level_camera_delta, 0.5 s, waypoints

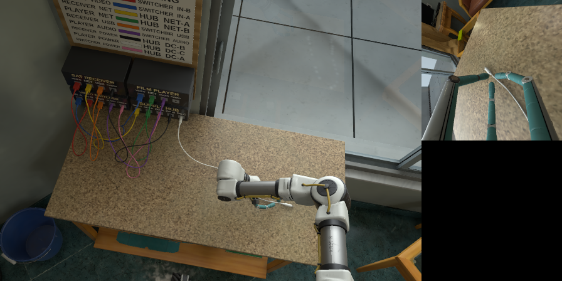R 375 1368 414, 73 67 -14, -66 74 13, 17, tips 0 -15 200, 13 8 200, -13 8 200. Base. Camera 1419, 8 89 44, 100 -8 0

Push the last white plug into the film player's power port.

R532515501500500500501t500500500i500500500m499500500 B500500500
